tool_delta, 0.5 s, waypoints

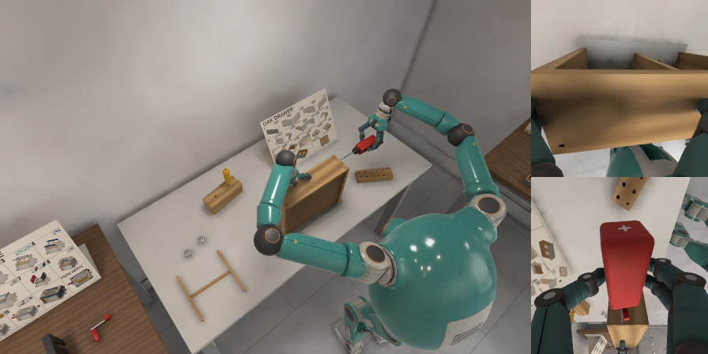R 431 1133 1030, -27 94 -19, 61 2 -79, 34, tips 0 -22 142, 12 30 148, -12 30 148. L 87 1143 778, 13 99 10, 80 -16 58, 126, tips 0 97 131, 12 -91 135, -12 -91 135. Base. Camera 1403, -1 80 60, 100 2 0

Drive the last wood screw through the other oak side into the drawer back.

R486499503499500500485t500538479i500459482m500459481 L500499507505499500500t500486510i500499500m500501500
